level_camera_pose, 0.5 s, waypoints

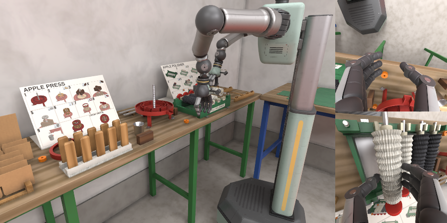R 299 376 1512, -28 92 -28, -65 -40 -65, 47, tips 0 -34 145, 23 31 146, 0 31 146, -23 31 146. L 175 396 1092, 0 100 0, -63 0 -78, 40, tips 0 30 145, 23 -28 146, 0 -28 147, -23 -28 146. Base. Camera 499, 0 34 94, 100 1 0
R575594628472592472435460435047t500500500i500500500m500500500r500500500 L544599523500600500437500422040t500500500i500500500m500500500r500500500 B500500500

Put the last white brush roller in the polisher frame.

R574603628472592471435460435032t500516496i500491498m500492498r500492498 L544599523501600499437500422041t500501500i500501501
